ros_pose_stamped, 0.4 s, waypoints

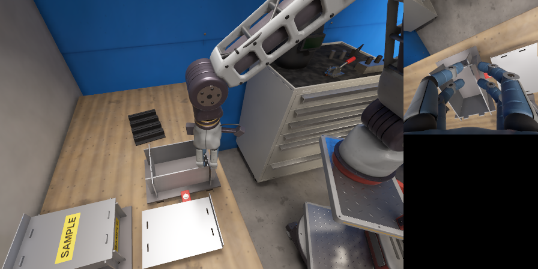R 758 190 160, -3 -8 -100, -18 98 -8, 26, tips 18 -21 147, 18 21 147, -18 21 147, -18 -21 147. Base. Camera 676 532 606, 20 -67 -71, -96 -29 0
pose: {position: {x: 0.7577, y: 0.1898, z: 0.1600}, orientation: {x: 0.089, y: -0.995, z: 0.040, w: 0.017}}
gripper: {position: 0.0256}
thumb: {thumb_x: 0.0185, thumb_y: -0.0206, thumb_z: 0.1465}
index: {index_x: 0.0184, index_y: 0.0210, index_z: 0.1469}
middle: {middle_x: -0.0184, middle_y: 0.0210, middle_z: 0.1466}
ring: {ring_x: -0.0184, ring_y: -0.0210, ring_z: 0.1469}
base: {forward: 0.0000, left: 0.0000, turn_left: 0.000}

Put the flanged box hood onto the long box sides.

pose: {position: {x: 0.7427, y: 0.2219, z: 0.1602}, orientation: {x: 0.350, y: -0.934, z: 0.064, w: 0.008}}
gripper: {position: 0.0254}
thumb: {thumb_x: 0.0185, thumb_y: -0.0213, thumb_z: 0.1472}
index: {index_x: 0.0184, index_y: 0.0207, index_z: 0.1470}
middle: {middle_x: -0.0184, middle_y: 0.0206, middle_z: 0.1466}
ring: {ring_x: -0.0184, ring_y: -0.0214, ring_z: 0.1470}
base: {forward: -0.0002, left: 0.0003, turn_left: 0.000}
